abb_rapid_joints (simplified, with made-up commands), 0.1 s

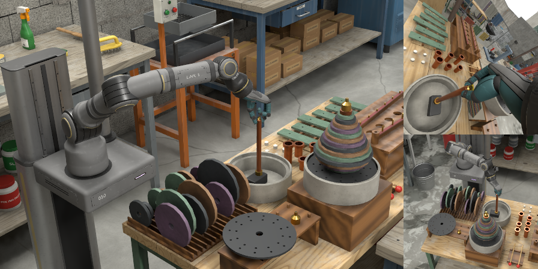R joints 10 52 83 83 -65 54 23, 455 373 238, 0 0 -100, 62 78 0, 3, tips 14 28 105, 17 50 106, 5 38 59. Torso joints 579. Base. Camera 1501 -948 1089, -62 63 -47, 73 68 -4
MoveAbsJ [9.9,51.6,83.2,83.0,-65.0,54.4,23.3], v10, fine, tool0;
g_MoveTo 3.5;
Set_thumb [13.5,27.9,104.5];
Set_index [16.7,50.1,106.3];
Set_middle [5.4,37.8,58.9];
Set_torso [579.4];
Set_base [0.0,0.0,0.0];

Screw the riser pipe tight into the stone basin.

g_MoveTo 9.6;
Set_thumb [13.7,23.5,103.6];
Set_index [12.6,53.6,105.4];
Set_middle [5.4,37.7,58.5];
Set_base [0.0,-0.1,0.0];
